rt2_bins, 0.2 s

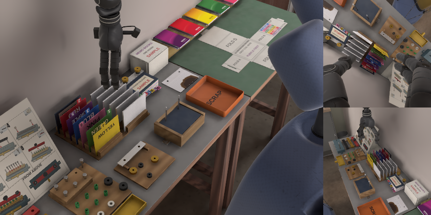R 736 79 1112, -1 0 -100, -76 65 1, 109, tips 0 -70 177, 15 61 178, -15 61 178. Base. Camera -295 657 2028, 59 -44 -67, -59 -81 0

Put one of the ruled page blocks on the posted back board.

0 146 102 109 128 129 196 103 128 132 128 128 122 128 128 122 128 128 128 128
